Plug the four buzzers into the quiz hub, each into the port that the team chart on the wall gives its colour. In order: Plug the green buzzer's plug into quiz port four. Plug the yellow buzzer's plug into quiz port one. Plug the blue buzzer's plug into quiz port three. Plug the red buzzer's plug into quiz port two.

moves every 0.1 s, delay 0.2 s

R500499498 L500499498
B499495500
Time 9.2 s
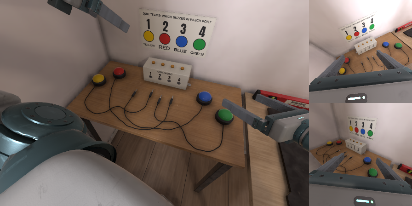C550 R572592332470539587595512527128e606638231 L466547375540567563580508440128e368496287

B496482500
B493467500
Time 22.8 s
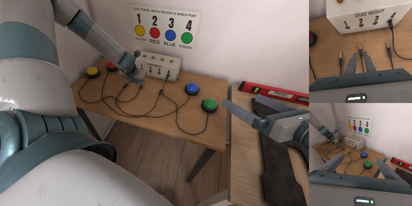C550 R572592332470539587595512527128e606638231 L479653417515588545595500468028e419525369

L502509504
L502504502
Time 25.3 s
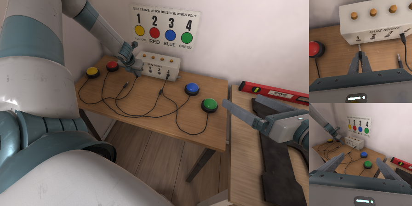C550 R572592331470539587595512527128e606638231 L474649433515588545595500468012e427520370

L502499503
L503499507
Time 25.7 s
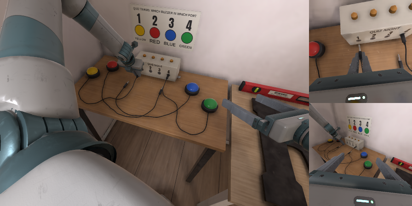C550 R572592332470539587595512527128e606638231 L474649434515588545595500468012e427521370

L503498510
L504498511
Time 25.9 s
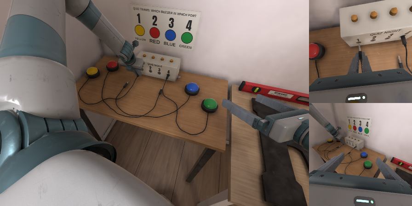C550 R572592332470539587595512527128e606638231 L475650436515588545595500468012e430520371

L504498511
L504498511
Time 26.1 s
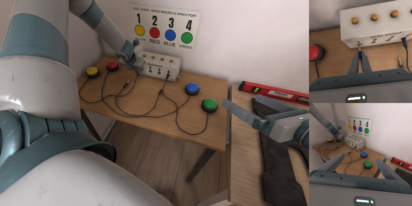C550 R572592331470539587595512527128e606638231 L476649438515588545595500468012e432520371

L504498512
L505498515
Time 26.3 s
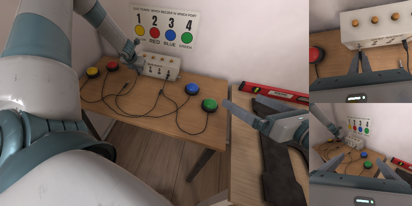C550 R572592332470539587595512527128e606638231 L476650440515588545595500468012e435520372

L505499514
L505498515
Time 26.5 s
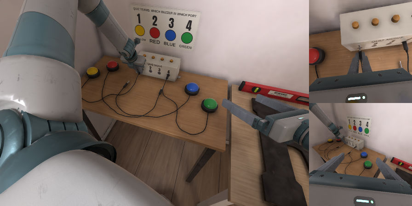C550 R572592332470539587595512527128e606638231 L477650442515588544595499468012e439519373

L505498515
hold
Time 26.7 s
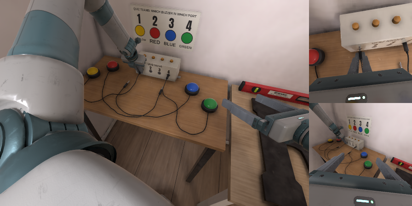C550 R572592332470539587595512527128e606638232 L477650444515589543595499468012e445518374

L502499505
L501498501
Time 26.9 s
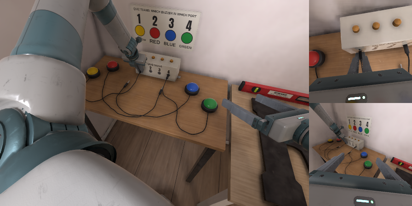C550 R572592332470539587595512527128e606638232 L478649446515589544595500468012e448518374

L500498499
L499498497
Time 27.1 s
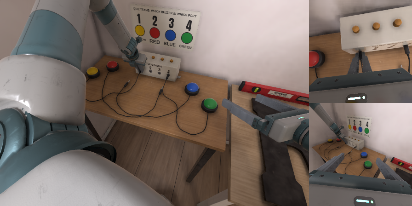C550 R572592332470539587595512527128e606638231 L478649445515589544595500468012e448518374

hold
hold
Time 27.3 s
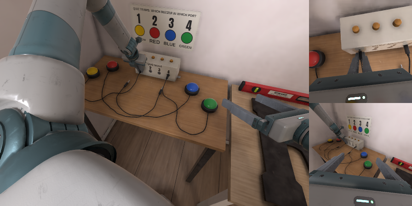C550 R572592332470539587595512527128e606638231 L478649445515588545595500468012e446518374

L500498497
hold
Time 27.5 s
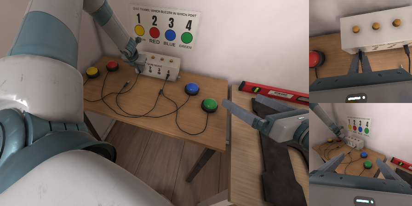C550 R572592332470539587595512527128e606638231 L478649445515588545595500468012e443519373

hold
L500498497500500500516
